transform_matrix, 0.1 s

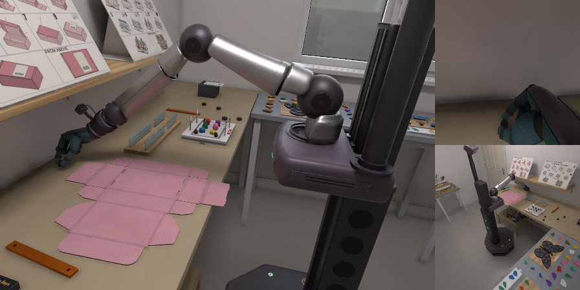R 811 74 807, 22 58 -79, 94 -35 0, 3, tips 15 32 124, 17 57 125, 7 44 68, -10 40 60, -21 40 54. Base. Camera 174 812 1294, 16 -89 -42, -97 -21 7
matrix: 0.280 0.935 0.216 0.811 0.736 -0.353 0.578 0.074 0.617 -0.003 -0.787 0.807; gripper: 0.003; thumb: 0.015 0.032 0.124; index: 0.017 0.057 0.125; middle: 0.007 0.044 0.068; ring: -0.010 0.040 0.060; little: -0.021 0.040 0.054
base: 0.000 0.000 0.000

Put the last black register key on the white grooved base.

matrix: 0.267 0.942 0.204 0.755 0.741 -0.336 0.581 0.075 0.616 -0.004 -0.788 0.822; gripper: 0.000; thumb: 0.015 0.037 0.123; index: 0.017 0.052 0.123; middle: 0.007 0.044 0.067; ring: -0.010 0.041 0.059; little: -0.021 0.041 0.054
